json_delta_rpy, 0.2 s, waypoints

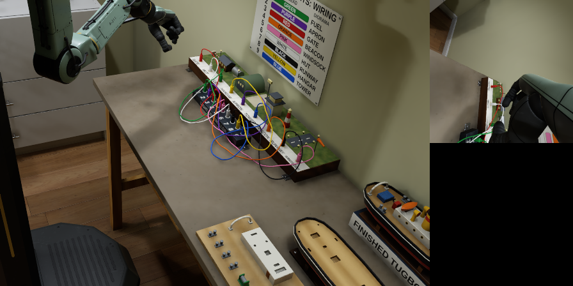R 511 238 176, 45 -37 -81, 64 77 1, 20, tips 22 29 129, 23 84 131, 8 52 89, -13 48 80. Base. Camera -91 -1141 916, 41 69 -60, 89 -44 10

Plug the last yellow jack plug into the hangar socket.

{"arm": {"position": {"x": -9.7, "y": 9.3, "z": 12.4}, "rotation": {"roll": 0.2, "pitch": 0.9, "yaw": -1.4}, "grip": 0.18, "index": {"index_x": 0.1, "index_y": 0.8, "index_z": 0.1}, "middle": {"middle_x": 0.0, "middle_y": 0.3, "middle_z": 0.1}, "ring": {"ring_x": 0.0, "ring_y": 0.3, "ring_z": -0.6}}}
